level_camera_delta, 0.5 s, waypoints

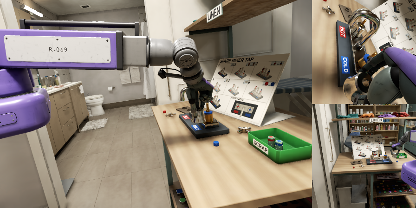R 123 190 638, 0 100 0, 49 0 87, 37, tips 14 19 122, 24 70 123, 6 71 123, -8 28 66, -17 31 57. Base. Camera 304, -3 22 97, 99 13 0

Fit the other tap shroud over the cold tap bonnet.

R551447577500513499485t502524493i498487497m500488496r500502496l500500500 B500500500
